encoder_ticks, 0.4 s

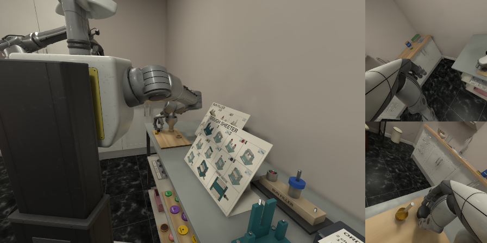R joints 66 37 -80 51 -65 39 132, 754 -105 39, 0 0 -100, 54 84 0, 31, tips 15 27 134, 26 74 135, 7 75 135, -10 43 70. L joints 89 74 -46 120 85 -97 65, 592 250 522, 0 0 -100, -100 0 0, 104, tips 9 10 133, 25 -112 135, 7 -113 135, -11 -113 131. Torso joints 767. Base. Camera -494 -376 491, 96 6 -29, 7 -100 4
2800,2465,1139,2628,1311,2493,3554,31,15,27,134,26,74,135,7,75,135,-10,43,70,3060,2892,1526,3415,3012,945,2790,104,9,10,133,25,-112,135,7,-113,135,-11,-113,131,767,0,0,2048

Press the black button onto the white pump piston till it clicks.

2822,2487,1139,2657,1310,2512,3569,16,17,47,128,24,62,132,7,64,131,-10,43,66,3060,2893,1527,3415,3012,945,2790,104,9,10,133,25,-112,135,7,-113,135,-11,-113,131,767,0,0,2048
